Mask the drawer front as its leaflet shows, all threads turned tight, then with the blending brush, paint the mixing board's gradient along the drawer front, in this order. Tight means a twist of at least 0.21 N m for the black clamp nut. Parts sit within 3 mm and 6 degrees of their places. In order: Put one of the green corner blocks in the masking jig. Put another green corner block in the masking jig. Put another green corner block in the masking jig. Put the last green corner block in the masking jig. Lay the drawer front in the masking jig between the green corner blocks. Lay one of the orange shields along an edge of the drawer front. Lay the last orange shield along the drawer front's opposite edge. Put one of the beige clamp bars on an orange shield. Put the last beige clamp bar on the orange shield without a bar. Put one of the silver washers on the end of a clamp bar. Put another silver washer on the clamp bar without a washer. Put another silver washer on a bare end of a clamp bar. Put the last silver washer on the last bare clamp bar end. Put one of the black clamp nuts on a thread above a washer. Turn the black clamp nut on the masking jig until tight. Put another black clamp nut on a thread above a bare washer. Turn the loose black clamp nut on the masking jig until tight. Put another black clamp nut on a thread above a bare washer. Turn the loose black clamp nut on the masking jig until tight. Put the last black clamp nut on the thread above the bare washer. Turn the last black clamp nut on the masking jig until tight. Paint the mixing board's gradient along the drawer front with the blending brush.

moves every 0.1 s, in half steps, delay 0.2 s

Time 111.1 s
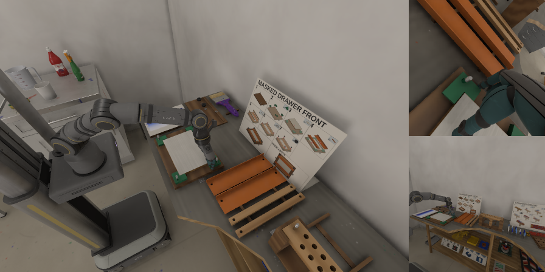C545 R496667377485594529542533415055t512493604i513584606m506537563e415595372

R500498500
R503494497i500504499
R504482493498500499500
R505462491494500498500
R506442489489500494500i500501500
R505426491482500490500
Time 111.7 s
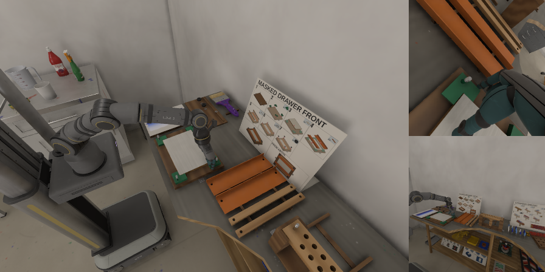C545 R497667377485594529542533415056t512493604i513585605m506537563e415595372

R504424493478500489500i500499500
R502436494478500489500
R502454494481500492500
hold
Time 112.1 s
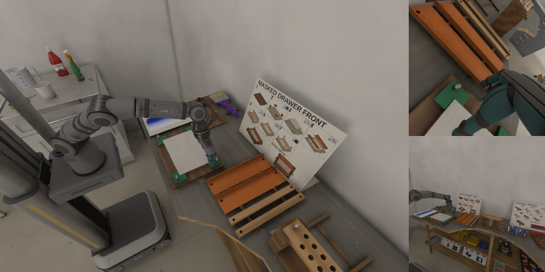C545 R497657375489597523543525413056t512493604i513586605m506537563e412592374

R501486498
hold
hold
hold
